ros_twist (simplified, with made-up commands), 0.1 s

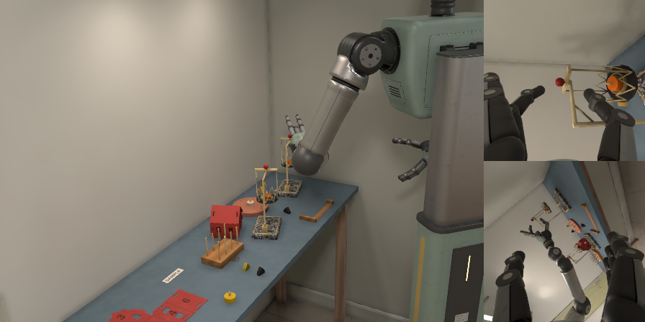R 314 -65 222, 56 75 -34, -61 10 -79, 126, tips 0 -75 145, 23 74 147, 0 74 147, -23 74 147. L 641 248 241, 99 -1 -13, -13 1 -99, 63, tips 0 41 145, 23 -98 133, 0 -39 147, -23 -99 132. Base. Camera -1167 870 871, 91 -20 -35, -23 -97 -5

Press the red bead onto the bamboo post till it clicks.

right_twist: {linear: {x: 0.000, y: 0.000, z: 0.000}, angular: {x: 0.00, y: 0.00, z: 0.00}}
right_gripper: {position: 0.126}
right_thumb: {thumb_x: 0.000, thumb_y: 0.000, thumb_z: 0.000}
right_index: {index_x: 0.000, index_y: 0.000, index_z: 0.000}
right_middle: {middle_x: 0.000, middle_y: 0.000, middle_z: 0.000}
right_ring: {ring_x: 0.000, ring_y: 0.000, ring_z: 0.000}
left_twist: {linear: {x: -0.132, y: 0.001, z: -0.001}, angular: {x: 0.00, y: 0.00, z: 0.00}}
left_gripper: {position: 0.085}
left_thumb: {thumb_x: 0.000, thumb_y: 0.040, thumb_z: -0.002}
left_index: {index_x: 0.000, index_y: 0.000, index_z: 0.000}
left_middle: {middle_x: 0.000, middle_y: -0.034, middle_z: 0.000}
left_ring: {ring_x: 0.000, ring_y: 0.000, ring_z: 0.000}
cmd_vel: {linear: {x: 0.000, y: 0.000}, angular: {z: 0.00}}
